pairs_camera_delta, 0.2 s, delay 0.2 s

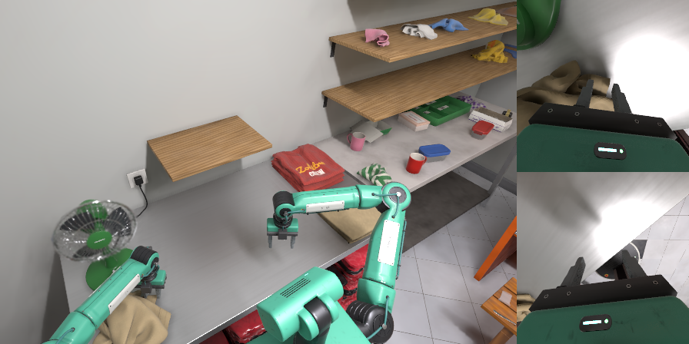R 87 275 1233, 0 79 61, 100 1 -3, 71. L -389 449 1191, -8 79 61, 100 5 6, 36. Base. Camera 1974, 1 -79 -61

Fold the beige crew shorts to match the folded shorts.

R: position x=+0 y=+0 z=+0 | L: position x=+0 y=-1 z=+1 rotation rx=+0.0 ry=+0.0 rz=+0.0 | base forward=+0 left=+0 turn_left=+0.0
